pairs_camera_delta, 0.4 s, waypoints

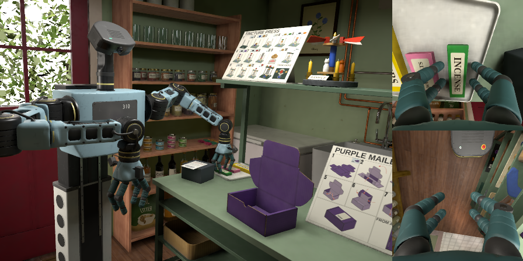R -193 214 915, -4 98 18, 63 -11 77, 45, tips 18 -31 132, 19 31 131, -19 31 131, -19 -31 131. L 138 194 1644, -5 98 19, -79 8 -61, 46, tips 19 31 131, 19 -31 131, -19 -31 131, -19 31 131. Base. Camera 518, 4 -98 -18

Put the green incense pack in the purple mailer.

R: position x=+0 y=+0 z=+0 rotation rx=+0.1 ry=+0.0 rz=+0.0 grip=-1 thumb thumb_x=+0 thumb_y=+0 thumb_z=+0 index index_x=+0 index_y=+0 index_z=+0 middle middle_x=+0 middle_y=+0 middle_z=+0 ring ring_x=+0 ring_y=+1 ring_z=+0 | L: position x=+0 y=+10 z=+2 rotation rx=+0.0 ry=+0.0 rz=-0.1 grip=+1 thumb thumb_x=+0 thumb_y=+0 thumb_z=+0 index index_x=+0 index_y=+1 index_z=+0 middle middle_x=+0 middle_y=+0 middle_z=+0 ring ring_x=+0 ring_y=+0 ring_z=+0 | base forward=+0 left=+0 turn_left=+0.0
